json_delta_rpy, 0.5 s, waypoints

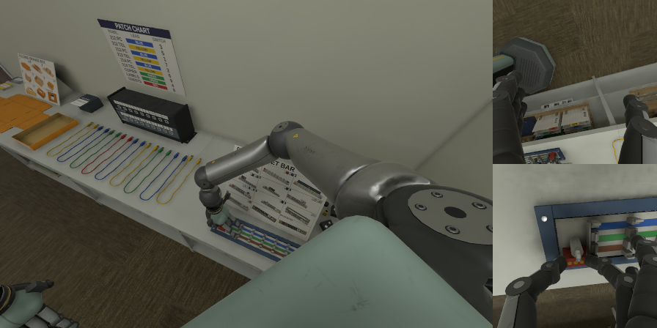R 456 -107 37, -9 -2 -100, -80 -60 8, 19, tips 0 -18 144, 23 77 145, 0 19 146, -23 77 145. L 401 383 210, -1 -1 -100, 96 26 -1, 126, tips 0 76 145, 23 -74 147, 0 -74 147, -23 -74 147. Base. Head -30 50. Camera 122 -36 839, 56 -32 -77, -50 -87 0

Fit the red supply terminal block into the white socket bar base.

{"right": {"position": {"x": -0.4, "y": 0.0, "z": -12.1}, "grip": 0.03, "thumb": {"thumb_x": 0.0, "thumb_y": 23.9, "thumb_z": -11.7}, "index": {"index_x": 0.0, "index_y": 0.1, "index_z": -0.1}, "middle": {"middle_x": 0.0, "middle_y": -37.9, "middle_z": -21.0}, "ring": {"ring_x": 0.0, "ring_y": 0.1, "ring_z": -0.1}}, "left": {"position": {"x": -0.2, "y": -0.1, "z": 0.2}, "index": {"index_x": 0.0, "index_y": -0.1, "index_z": 0.0}, "middle": {"middle_x": 0.0, "middle_y": -0.1, "middle_z": 0.0}, "ring": {"ring_x": 0.0, "ring_y": -0.1, "ring_z": 0.0}}, "base": {"forward": 0.1, "left": 0.0, "turn_left": 0.0}}
